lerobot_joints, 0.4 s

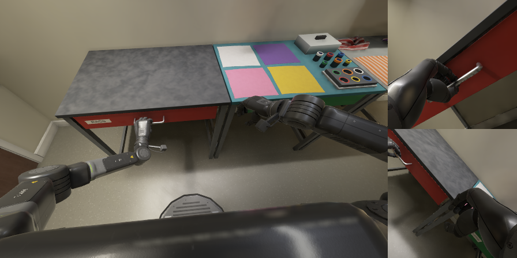R joints 35 73 -47 133 43 -52 41, 401 -235 953, 16 6 -99, 91 38 17, 30, tips 15 24 124, 21 69 125, 4 69 125, -12 69 122, -27 71 110. L joints 40 33 -91 73 -59 -60 131, 560 196 753, 76 2 -64, -64 0 -77, 0, tips 17 -41 123, 25 -50 124, 4 -47 124, -12 -52 120, -27 -56 109. Torso joints 333. Base. Head -5 56. Camera 69 -6 1412, 55 -5 -84, -9 -100 0
{"right_j1.pos": 34.5, "right_j2.pos": 73.4, "right_j3.pos": -47.1, "right_j4.pos": 132.8, "right_j5.pos": 42.7, "right_j6.pos": -51.8, "right_j7.pos": 41.2, "right_grip.pos": 31, "right_thumb_x.pos": 14.9, "right_thumb_y.pos": 24.4, "right_thumb_z.pos": 124.3, "right_index_x.pos": 21.1, "right_index_y.pos": 69.1, "right_index_z.pos": 125.2, "right_middle_x.pos": 3.7, "right_middle_y.pos": 68.8, "right_middle_z.pos": 125.0, "right_ring_x.pos": -12.3, "right_ring_y.pos": 69.4, "right_ring_z.pos": 121.7, "right_little_x.pos": -27.2, "right_little_y.pos": 71.3, "right_little_z.pos": 109.6, "left_j1.pos": 39.8, "left_j2.pos": 33.4, "left_j3.pos": -90.8, "left_j4.pos": 73.4, "left_j5.pos": -59.5, "left_j6.pos": -60.3, "left_j7.pos": 131.2, "left_grip.pos": 0, "left_thumb_x.pos": 16.7, "left_thumb_y.pos": -41.2, "left_thumb_z.pos": 123.1, "left_index_x.pos": 25.3, "left_index_y.pos": -49.6, "left_index_z.pos": 123.7, "left_middle_x.pos": 4.4, "left_middle_y.pos": -47.4, "left_middle_z.pos": 123.6, "left_ring_x.pos": -12.4, "left_ring_y.pos": -52.2, "left_ring_z.pos": 120.5, "left_little_x.pos": -27.2, "left_little_y.pos": -55.7, "left_little_z.pos": 109.0, "t1.pos": 332.9, "forward.pos": 0.0, "left.pos": 0.0, "turn_left.pos": 0.0, "pan.pos": -5.0, "tilt.pos": 55.9}

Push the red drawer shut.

{"right_j1.pos": 34.5, "right_j2.pos": 73.4, "right_j3.pos": -47.2, "right_j4.pos": 132.8, "right_j5.pos": 42.7, "right_j6.pos": -51.7, "right_j7.pos": 41.2, "right_grip.pos": 31, "right_thumb_x.pos": 15.0, "right_thumb_y.pos": 24.4, "right_thumb_z.pos": 124.5, "right_index_x.pos": 21.1, "right_index_y.pos": 69.4, "right_index_z.pos": 125.2, "right_middle_x.pos": 3.7, "right_middle_y.pos": 68.8, "right_middle_z.pos": 125.4, "right_ring_x.pos": -12.8, "right_ring_y.pos": 68.9, "right_ring_z.pos": 121.1, "right_little_x.pos": -27.3, "right_little_y.pos": 71.5, "right_little_z.pos": 109.6, "left_j1.pos": 39.9, "left_j2.pos": 33.2, "left_j3.pos": -90.6, "left_j4.pos": 73.3, "left_j5.pos": -59.4, "left_j6.pos": -60.2, "left_j7.pos": 131.7, "left_grip.pos": 0, "left_thumb_x.pos": 20.2, "left_thumb_y.pos": -73.8, "left_thumb_z.pos": 105.2, "left_index_x.pos": 19.9, "left_index_y.pos": -36.7, "left_index_z.pos": 117.1, "left_middle_x.pos": 4.5, "left_middle_y.pos": -41.2, "left_middle_z.pos": 120.5, "left_ring_x.pos": -11.7, "left_ring_y.pos": -51.6, "left_ring_z.pos": 120.0, "left_little_x.pos": -25.9, "left_little_y.pos": -49.7, "left_little_z.pos": 107.5, "t1.pos": 333.0, "forward.pos": 0.1, "left.pos": 0.0, "turn_left.pos": 0.0, "pan.pos": -4.8, "tilt.pos": 55.9}
